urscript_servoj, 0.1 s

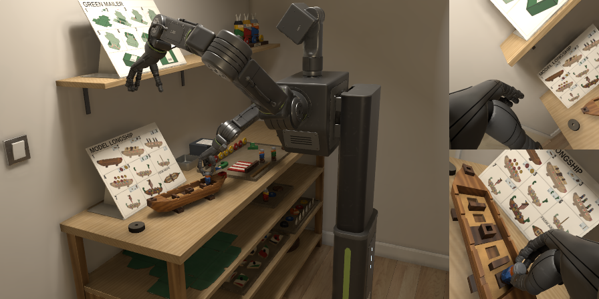R joints 73 35 -101 108 32 -62 79, 504 -55 941, -1 3 -100, 97 23 0, 15, tips 13 24 104, 20 52 106, 5 52 105, -9 36 47, -18 35 43. L joints -6 126 30 105 111 -66 33, 475 314 1354, 0 0 -100, -100 0 0, 81, tips 13 10 103, 18 -89 104, 3 -90 105, -11 -90 102, -24 -88 86. Torso joints 824. Base. Camera -376 1375 1574, 46 -83 -30, -88 -47 -4
servoj([1.2682, 0.6083, -1.7546, 1.8936, 0.5622, -1.0836, 1.3765]) # right
rq_move(207) # right
set_thumb([0.013, 0.024, 0.104]) # right
set_index([0.020, 0.052, 0.106]) # right
set_middle([0.005, 0.052, 0.105]) # right
set_ring([-0.009, 0.036, 0.047]) # right
set_little([-0.018, 0.035, 0.043]) # right
servoj([-0.1114, 2.1949, 0.5239, 1.8403, 1.9388, -1.1569, 0.5756]) # left
rq_move(0) # left
set_thumb([0.013, 0.010, 0.103]) # left
set_index([0.018, -0.089, 0.104]) # left
set_middle([0.003, -0.090, 0.105]) # left
set_ring([-0.011, -0.090, 0.102]) # left
set_little([-0.024, -0.088, 0.086]) # left
set_torso([0.824])
set_base([0.000, 0.000, 0.0000])

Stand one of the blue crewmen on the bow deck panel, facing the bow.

servoj([1.2606, 0.6060, -1.7567, 1.8877, 0.5536, -1.0797, 1.3794]) # right
rq_move(253) # right
set_thumb([0.013, 0.029, 0.104]) # right
set_index([0.020, 0.050, 0.105]) # right
set_middle([0.005, 0.050, 0.104]) # right
set_little([-0.018, 0.035, 0.044]) # right
set_base([0.000, 0.000, 0.0001])
